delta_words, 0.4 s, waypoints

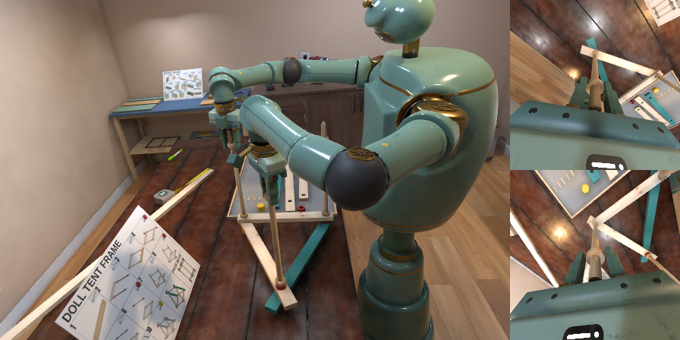R -133 454 1022, 0 100 0, 88 0 -47, 37. L -18 454 692, 0 100 0, -41 0 91, 29. Base. Camera 825, -6 48 88, 99 12 0

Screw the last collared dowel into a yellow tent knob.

R right 1 up 1 ccw 53 L up 1 close 10 B500500500
